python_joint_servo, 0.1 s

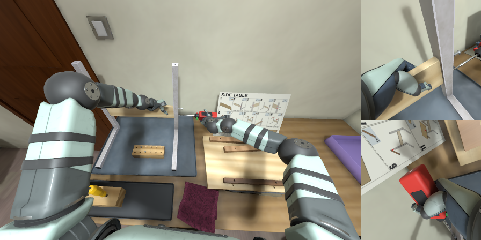R joints 81 30 82 86 25 41 112, 705 -81 161, 98 20 5, 5 1 -100, 12, tips 12 23 101, 17 50 103, 3 45 103, -11 52 100. L joints 125 9 4 85 -16 -1 9, 665 149 183, 2 -46 -89, -100 -4 -1, 9, tips 12 -22 104, 18 -44 105, 3 -43 105, -10 -44 103. Torso joints 707. Base. Head 6 48. Camera 161 24 698, 65 6 -76, 10 -100 1
right.servo_j([1.417, 0.517, 1.429, 1.505, 0.432, 0.710, 1.946])
right.gripper.move(0.012)
right.move_thumb(0.012, 0.023, 0.101)
right.move_index(0.017, 0.050, 0.103)
right.move_middle(0.003, 0.045, 0.103)
right.move_ring(-0.011, 0.052, 0.100)
left.servo_j([2.182, 0.161, 0.077, 1.478, -0.284, -0.021, 0.160])
left.gripper.move(0.009)
left.move_thumb(0.012, -0.022, 0.104)
left.move_index(0.018, -0.044, 0.105)
left.move_middle(0.003, -0.043, 0.105)
left.move_ring(-0.010, -0.044, 0.103)
torso.move(0.707)
base.move(0.000, 0.000, 0.000)
head.move(0.097, 0.835)

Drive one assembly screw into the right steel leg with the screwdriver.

right.servo_j([1.417, 0.498, 1.436, 1.498, 0.445, 0.717, 1.956])
right.gripper.move(0.000)
right.move_thumb(0.017, 0.063, 0.081)
right.move_index(0.017, 0.030, 0.094)
right.move_middle(0.004, 0.039, 0.100)
right.move_ring(-0.011, 0.049, 0.098)
left.servo_j([2.184, 0.158, 0.084, 1.479, -0.282, -0.026, 0.170])
left.gripper.move(0.000)
left.move_thumb(0.021, -0.071, 0.072)
left.move_index(0.016, -0.022, 0.092)
left.move_middle(0.005, -0.020, 0.088)
left.move_ring(-0.009, -0.037, 0.100)
